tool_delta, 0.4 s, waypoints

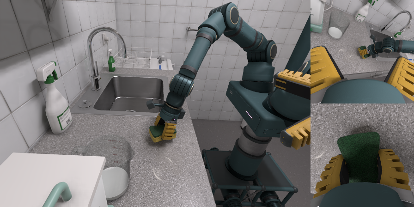R 46 422 496, -28 95 -10, -35 0 94, 48. L 225 144 248, -83 35 44, 29 -40 87, 87. Camera 1376, 2 52 86, 100 -4 0

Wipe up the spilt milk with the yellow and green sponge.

R487566455496499510497 L500500500500500500501
